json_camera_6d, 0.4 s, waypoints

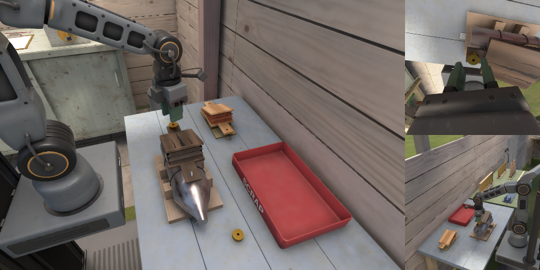R -89 -64 650, 2 76 65, 61 50 -61, 34. Camera 564, -1 -77 -64
{"arm": {"position": [-0.089, -0.064, 0.650], "rotation": [0.789, -0.407, 0.461, 0.614, 0.503, -0.608], "gripper": 0.034}}

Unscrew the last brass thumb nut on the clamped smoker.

{"arm": {"position": [-0.089, -0.038, 0.668], "rotation": [0.797, -0.400, 0.452, 0.603, 0.508, -0.615], "gripper": 0.034}}
